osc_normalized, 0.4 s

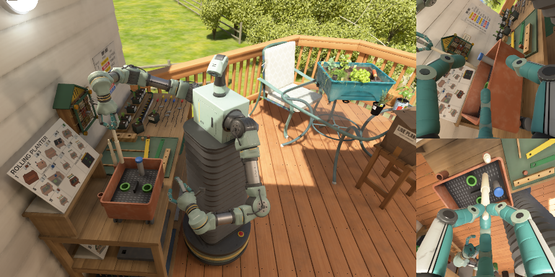R 544 -188 1293, -1 0 -100, -100 0 1, 4, tips 0 -10 146, 8 4 146, -9 5 146. L 391 155 1076, -11 -99 0, -86 10 -50, 67, tips 0 42 146, 36 -21 147, -36 -21 146. Base. Camera 752 900 1999, -47 -64 -61, -81 58 1

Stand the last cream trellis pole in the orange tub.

[0.320, 0.372, 0.001, -0.005, 0.012, 0.033, 0.85, 0.000, 0.000, 0.000, 0.000, 0.000, 0.000, 0.000, 0.000, 0.000, 0.000, 0.005, -0.001, 0.000, 0.000, 0.000, 0.05, 0.000, 0.000, 0.000, 0.000, 0.000, 0.000, 0.000, 0.000, 0.000, 0.000, 0.000, 0.000]
